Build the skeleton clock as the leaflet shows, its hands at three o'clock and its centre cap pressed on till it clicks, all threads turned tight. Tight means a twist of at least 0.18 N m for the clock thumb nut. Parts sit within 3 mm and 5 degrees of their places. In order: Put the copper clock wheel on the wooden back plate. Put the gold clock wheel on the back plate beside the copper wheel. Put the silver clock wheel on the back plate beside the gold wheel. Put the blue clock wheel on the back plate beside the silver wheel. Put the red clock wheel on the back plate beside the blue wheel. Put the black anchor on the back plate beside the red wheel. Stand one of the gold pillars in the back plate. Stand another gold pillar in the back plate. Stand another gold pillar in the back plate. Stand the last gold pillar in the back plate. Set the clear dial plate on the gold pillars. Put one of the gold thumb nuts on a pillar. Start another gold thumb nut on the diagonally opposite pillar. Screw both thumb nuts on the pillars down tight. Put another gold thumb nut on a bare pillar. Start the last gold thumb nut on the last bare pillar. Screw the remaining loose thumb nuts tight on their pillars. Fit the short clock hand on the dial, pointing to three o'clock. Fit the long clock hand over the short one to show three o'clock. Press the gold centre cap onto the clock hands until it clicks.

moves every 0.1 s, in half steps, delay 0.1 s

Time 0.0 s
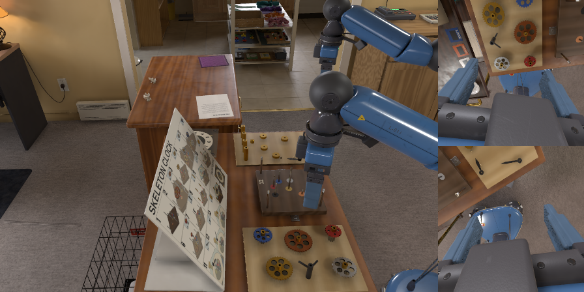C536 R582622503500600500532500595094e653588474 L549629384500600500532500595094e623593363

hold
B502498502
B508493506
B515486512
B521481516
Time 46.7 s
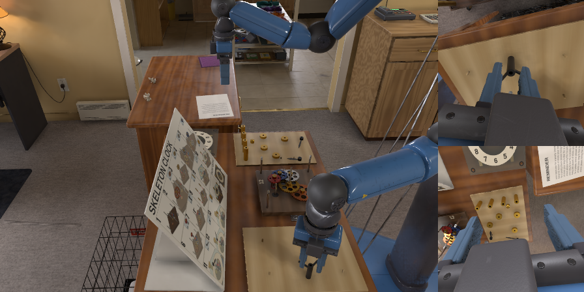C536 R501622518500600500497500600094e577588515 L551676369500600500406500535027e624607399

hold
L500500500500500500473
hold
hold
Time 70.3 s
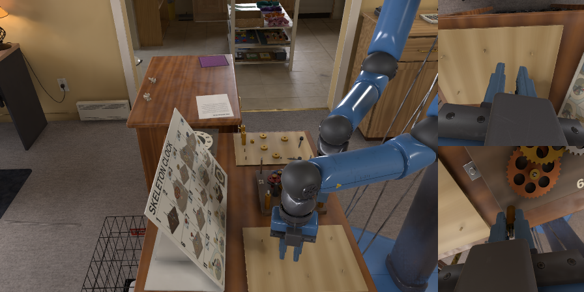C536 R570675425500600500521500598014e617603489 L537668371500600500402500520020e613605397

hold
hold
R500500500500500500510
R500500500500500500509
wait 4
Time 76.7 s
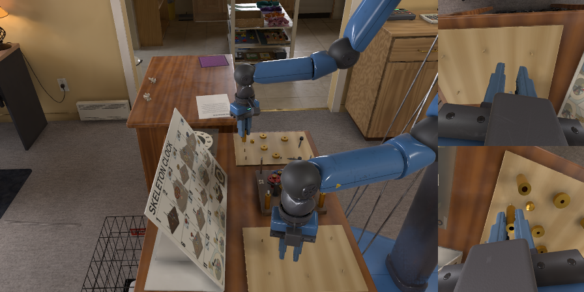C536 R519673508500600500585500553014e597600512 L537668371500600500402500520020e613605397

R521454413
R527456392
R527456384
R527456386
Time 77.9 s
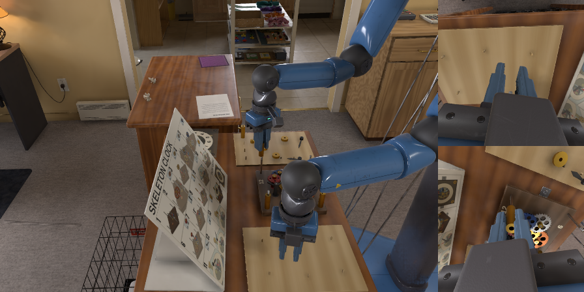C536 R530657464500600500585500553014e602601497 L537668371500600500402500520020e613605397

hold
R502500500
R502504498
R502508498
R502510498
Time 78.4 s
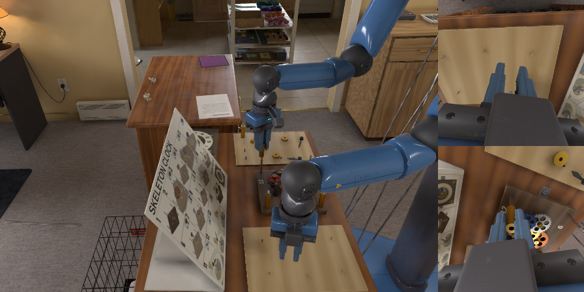C536 R530658463500600500585500553014e602601497 L537668371500600500402500520020e613605397

R502510500
R500510500
R500508500
R500508500
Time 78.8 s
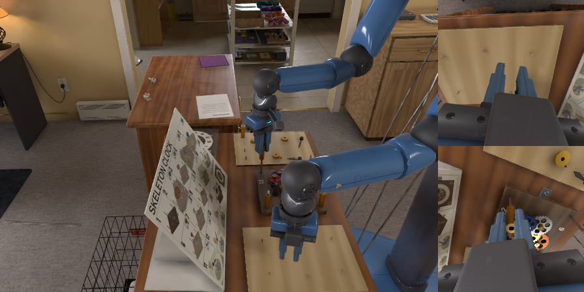C536 R530660463500600500585500553014e602601497 L537668371500600500402500520020e613605397

R502510500
R500510500
R500512500
R500500500
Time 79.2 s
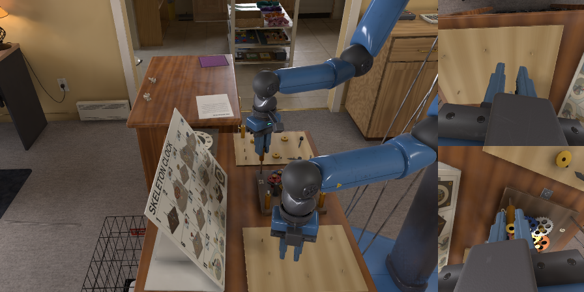C536 R530661463500600500585500553014e602601497 L538668371500600500402500520020e613605397

hold
hold
hold
hold
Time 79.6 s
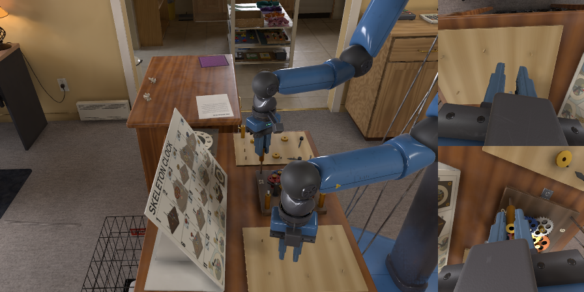C536 R530662463501600500585499553014e602601497 L537668371500600500402500520020e613605397

hold
hold
hold
hold
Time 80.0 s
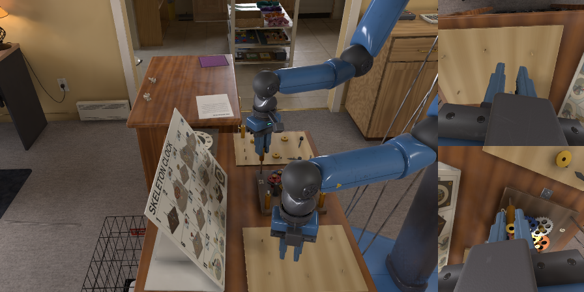C536 R530661463500600500585500553014e602601497 L538668371500600500402500520020e613605397

R502500502
R502504502
R502506500
R500504500
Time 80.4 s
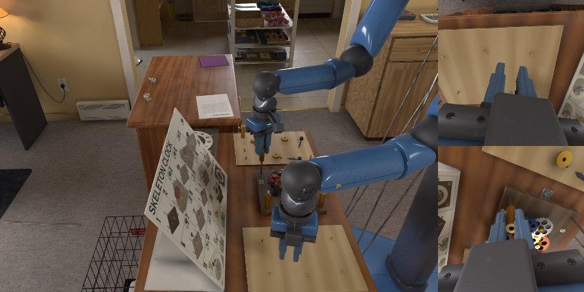C536 R530662463500600500585500553014e602601497 L537668371500600500402500520020e613605397

R500502500
hold
hold
R502514500
R502528500
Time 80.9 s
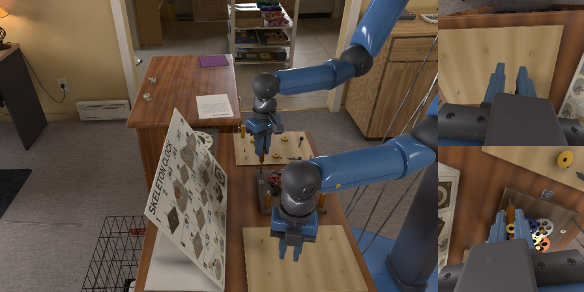C536 R530663463500600500585500553014e602601497 L537668371500600500402500520020e613605397

R500538502
R500546502
R500542500
R500532500
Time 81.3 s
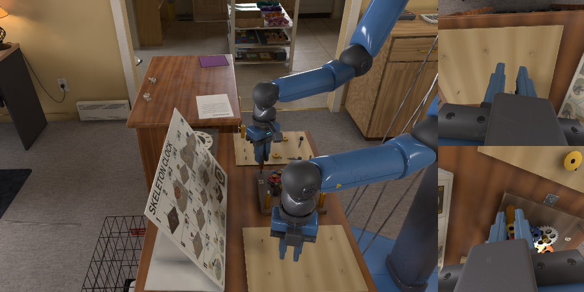C536 R530671463501600499585500553014e602601497 L537668371500600500402500520020e613605397

R500516500
hold
hold
R500500500500500500510
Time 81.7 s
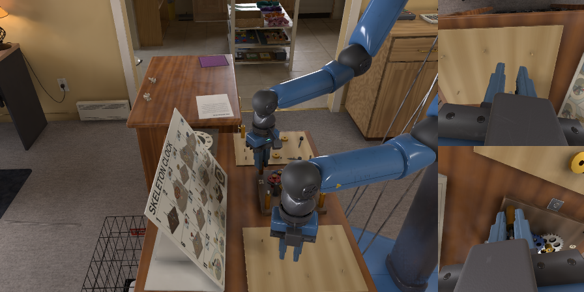C536 R530676463500600500585500553014e601600497 L537668371500600500402500520020e613605397

R500500500500500500509
hold
hold
R500496500
R500484500
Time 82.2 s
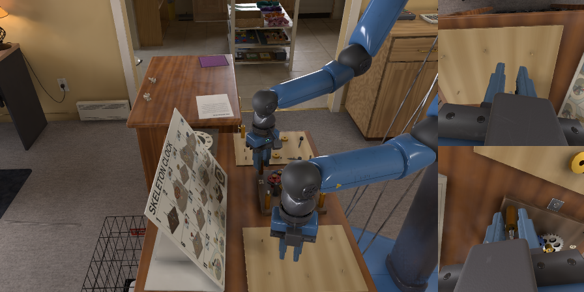C536 R530676463500600500585500553023e601600497 L537668371500600500402500520020e613605397

R502468502
R502448502
R499440508500502500500
R493460532500504500500
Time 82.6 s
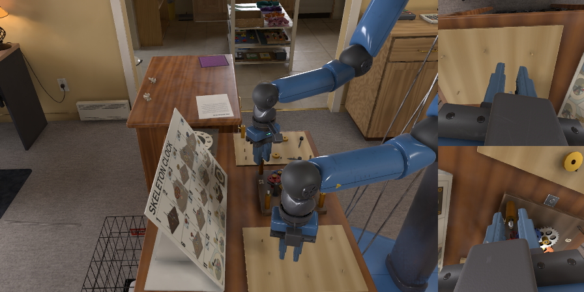C536 R530669464500600500585500553023e602601497 L537668371500600500402500520020e613605397

R487486557500508500503
R481500585500512500500
R477506607502514500504
R479510615502516500500
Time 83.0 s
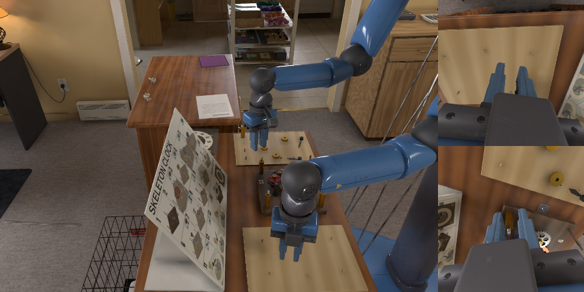C536 R527663476500600500588500547025e603602502 L538668371500600500402500520020e613605397

R477510615500516500500
R477510615500516500500
R477508613502516500500
R480508603502514500500
